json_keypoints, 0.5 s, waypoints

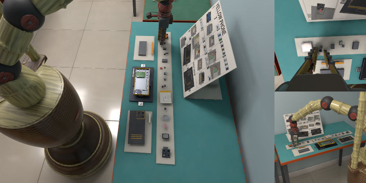R 570 537 31, 0 0 -100, 13 -99 0, 25. Base. Camera 612 -294 835, -13 49 -86, 98 19 -3
{"arm": {"points": [569.2, 537.7, 151.5, 566.7, 559.8, 31.4, 572.4, 514.8, 31.6]}, "base": [0.0, 0.0, 0.000]}

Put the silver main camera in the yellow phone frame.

{"arm": {"points": [569.1, 537.6, 141.6, 566.7, 559.7, 21.5, 572.5, 514.8, 21.7]}}
